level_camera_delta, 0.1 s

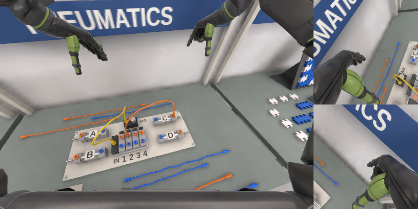R 179 195 489, -12 99 -6, -50 -1 86, 71, tips 15 -12 123, 15 104 124, 7 43 74, -10 40 66, -21 39 59. L -232 196 355, 7 99 -10, -40 -7 -92, 96, tips 15 12 123, 21 -105 124, 4 -107 126, -13 -107 122, -28 -104 102. Base. Head 0 50. Camera 1441, 0 77 64, 100 0 0

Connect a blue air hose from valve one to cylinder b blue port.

R505501501500500500501t500500500i500503499m500500499l500500500 L505500501500500500500t500501500i500500500m500501499r500500500l500500500 B495512498
